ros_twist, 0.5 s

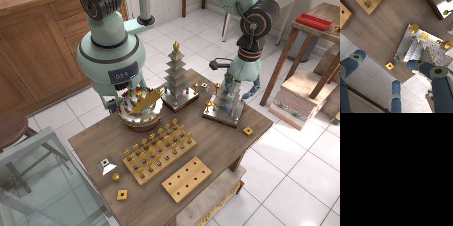R 538 223 169, -1 -2 -100, -43 90 -2, 71, tips 0 -70 146, 26 15 147, -26 15 147. Base. Camera 856 -201 655, -57 31 -76, 51 86 -3

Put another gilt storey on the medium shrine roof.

twist: {linear: {x: 0.120, y: 0.046, z: -0.161}, angular: {x: -0.01, y: -0.01, z: -0.58}}
gripper: {position: 0.071}
thumb: {thumb_x: 0.000, thumb_y: 0.000, thumb_z: 0.000}
index: {index_x: 0.000, index_y: 0.000, index_z: 0.000}
middle: {middle_x: 0.000, middle_y: 0.000, middle_z: 0.000}
cmd_vel: {linear: {x: 0.000, y: 0.000}, angular: {z: 0.000}}
